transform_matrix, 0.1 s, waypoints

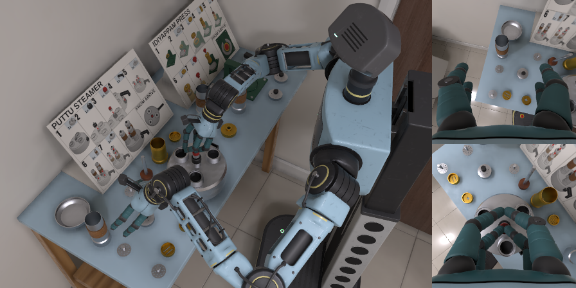R 479 41 945, 38 30 -87, 63 -78 0, 0, tips 18 -6 132, 19 7 132, -19 7 132, -19 -6 132. L 555 322 1011, 58 -2 -82, -4 -100 0, 112, tips 19 66 131, 19 -66 131, -19 -66 131, -19 66 131. Base. Camera 187 820 2022, 16 -59 -79, -96 -26 0
right matrix: 0.683 0.626 0.377 0.479 0.547 -0.780 0.303 0.041 0.484 -0.001 -0.875 0.945; gripper: 0.000; thumb: 0.018 -0.006 0.132; index: 0.019 0.007 0.132; middle: -0.019 0.007 0.132; ring: -0.019 -0.006 0.132
left matrix: 0.815 -0.036 0.579 0.555 -0.030 -0.999 -0.021 0.322 0.579 0.000 -0.815 1.011; gripper: 0.112; thumb: 0.019 0.066 0.131; index: 0.019 -0.066 0.131; middle: -0.019 -0.066 0.131; ring: -0.019 0.066 0.131
base: 0.000 0.000 0.000

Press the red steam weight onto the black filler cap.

right matrix: 0.683 0.626 0.377 0.479 0.547 -0.780 0.303 0.041 0.484 0.000 -0.875 0.933; thumb: 0.018 -0.001 0.130; index: 0.019 0.001 0.129; middle: -0.019 0.002 0.129; ring: -0.019 0.000 0.128
left matrix: 0.812 -0.049 0.581 0.555 -0.044 -0.999 -0.023 0.323 0.582 -0.007 -0.813 1.011
base: 0.000 0.000 0.001
